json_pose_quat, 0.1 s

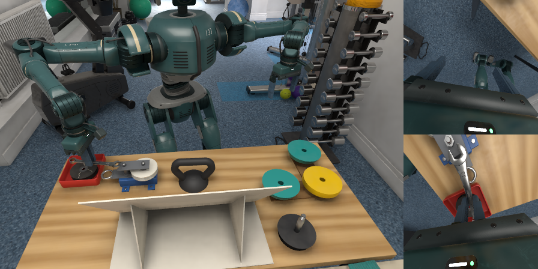R 276 -469 93, 1 0 -100, 81 -59 1, 12. L 325 298 163, 1 0 -100, 0 -100 0, 110. Base. Camera 935 -423 655, -68 38 -63, 49 87 0
{"right": {"position": [0.276, -0.469, 0.093], "rotation": [0.001, 0.890, 0.455, 0.007], "gripper": 0.012}, "left": {"position": [0.325, 0.298, 0.163], "rotation": [0.000, 1.000, 0.000, 0.006], "gripper": 0.110}, "base": [0.000, 0.000, 0.000]}

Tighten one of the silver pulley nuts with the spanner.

{"right": {"position": [0.276, -0.467, 0.087], "rotation": [0.000, 0.888, 0.459, 0.006], "gripper": 0.000}}
